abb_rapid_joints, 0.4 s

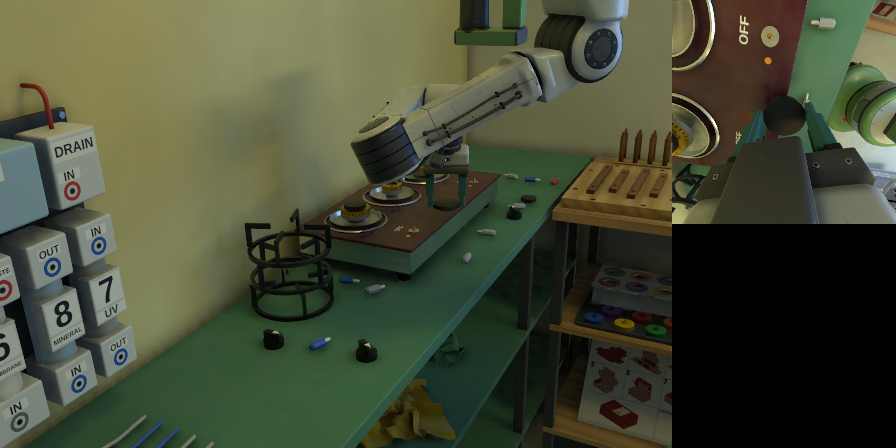R joints -51 69 102 129 -65 -87 -11, 614 -111 135, 5 -13 -99, -93 -37 0, 57. Torso joints 487. Base. Camera 54 1236 658, 50 -79 -37, -86 -51 -6
MoveAbsJ [-51.5,68.9,102.0,129.5,-65.0,-86.9,-11.1], vmax, fine, tool0;
g_MoveTo 57.0;
Set_torso [487.1];
Set_base [0.0,0.0,0.0];

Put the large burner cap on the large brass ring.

MoveAbsJ [-34.3,64.8,91.0,117.9,-62.1,-94.3,-37.5], vmax, fine, tool0;
g_MoveTo 44.7;
Set_base [0.1,0.0,0.0];
